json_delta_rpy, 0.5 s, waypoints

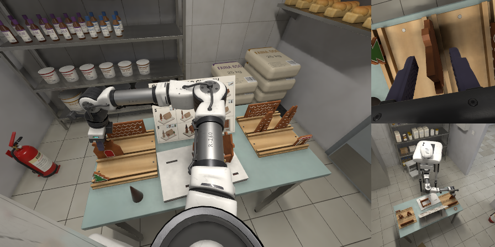R 483 474 122, -13 22 -97, 86 50 0, 43. Base. Head 19 47. Camera 245 26 637, 64 22 -73, 32 -95 0

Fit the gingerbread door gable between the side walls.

{"arm": {"position": {"x": -2.3, "y": 2.5, "z": -12.6}, "rotation": {"roll": 0.0, "pitch": -0.1, "yaw": 0.0}, "grip": 0.07}, "base": {"forward": -0.1, "left": 0.0, "turn_left": 0.0}}
